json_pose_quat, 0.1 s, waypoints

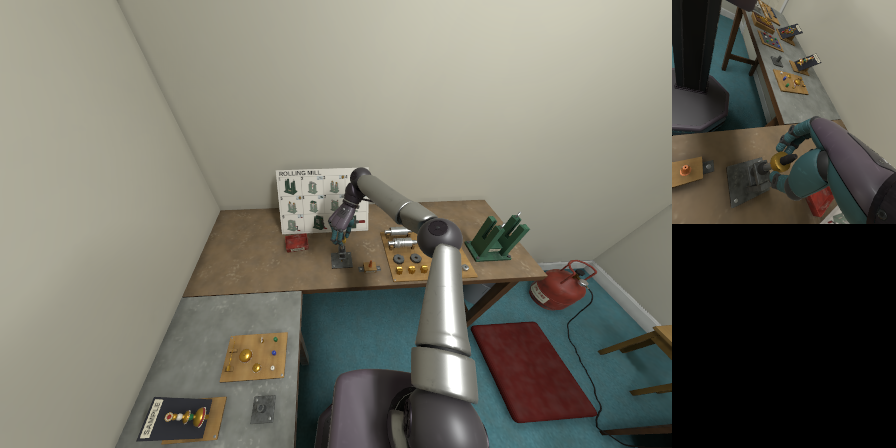R 587 209 959, 0 0 -100, -85 53 0, 30, tips 16 25 124, 24 69 125, 6 71 126, -10 43 56, -22 42 51. Base. Camera 24 165 1612, 70 9 -71, 13 -99 0
{"arm": {"position": [0.587, 0.209, 0.959], "rotation": [0.000, 0.484, -0.875, 0.002], "gripper": 0.030, "thumb": [0.016, 0.025, 0.124], "index": [0.024, 0.069, 0.125], "middle": [0.006, 0.071, 0.126], "ring": [-0.010, 0.043, 0.056], "little": [-0.022, 0.042, 0.051]}, "base": [0.000, 0.000, 0.000]}

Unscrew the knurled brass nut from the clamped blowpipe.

{"arm": {"position": [0.585, 0.208, 0.959], "rotation": [0.001, 0.146, -0.989, 0.000], "gripper": 0.035, "thumb": [0.015, 0.022, 0.124], "index": [0.024, 0.072, 0.125], "middle": [0.006, 0.072, 0.126], "ring": [-0.010, 0.041, 0.062], "little": [-0.021, 0.038, 0.056]}, "base": [-0.001, 0.000, 0.000]}
